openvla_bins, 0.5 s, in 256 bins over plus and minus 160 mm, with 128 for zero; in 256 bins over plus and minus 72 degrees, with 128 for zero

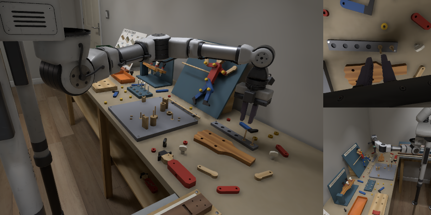R 307 40 755, -6 90 43, 74 32 -59, 19. Base. Camera 440, 5 -90 -43

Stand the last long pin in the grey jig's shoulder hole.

131 139 132 128 128 128 43 128 128 128
